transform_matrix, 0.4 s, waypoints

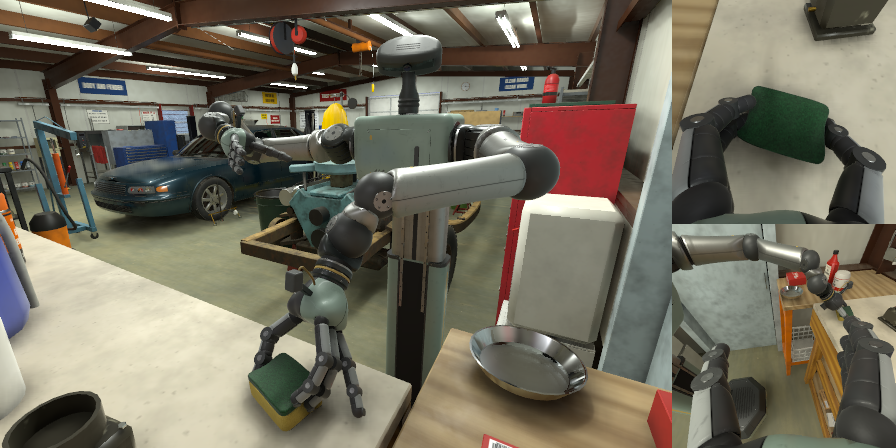R 461 -225 271, 12 93 -35, 99 -12 4, 126, tips 0 -75 145, 23 74 147, 0 74 147, -23 74 147. L 809 121 22, 73 0 -68, -5 -100 -5, 79, tips 0 51 145, 23 -40 146, 0 -45 147, -23 -100 131. Camera 1080 379 355, -81 -51 -29, -53 85 -2
right matrix: 0.002 0.992 0.125 0.461 0.351 -0.118 0.929 -0.225 0.936 0.042 -0.349 0.271; gripper: 0.126; thumb: 0.000 -0.075 0.145; index: 0.023 0.074 0.147; middle: 0.000 0.074 0.147; ring: -0.023 0.074 0.147
left matrix: 0.678 -0.047 0.734 0.809 -0.066 -0.998 -0.004 0.121 0.732 -0.046 -0.679 0.022; gripper: 0.079; thumb: 0.000 0.051 0.145; index: 0.023 -0.040 0.146; middle: 0.000 -0.045 0.147; ring: -0.023 -0.100 0.131

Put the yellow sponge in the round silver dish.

right matrix: 0.001 0.992 0.125 0.461 0.352 -0.118 0.929 -0.224 0.936 0.043 -0.349 0.271
left matrix: 0.677 -0.049 0.734 0.793 -0.065 -0.998 -0.006 0.131 0.733 -0.044 -0.679 0.021; gripper: 0.063; thumb: 0.000 0.047 0.145; index: 0.023 -0.038 0.146; middle: 0.000 -0.040 0.147
